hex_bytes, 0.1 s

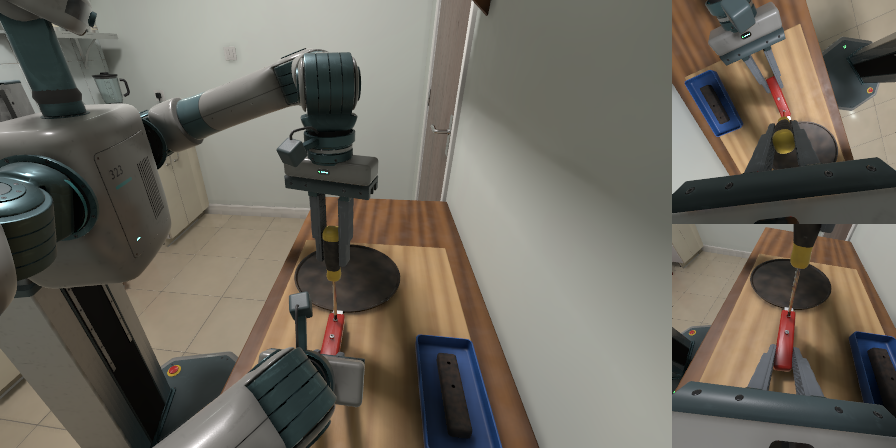R -24 456 347, 10 71 70, 99 0 -15, 30. L -11 297 427, 0 100 0, -93 0 38, 29. Base. Camera 505, -1 49 87, 100 2 0

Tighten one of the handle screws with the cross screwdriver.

800800800800800800D94801809800809803AA8FFB800800800
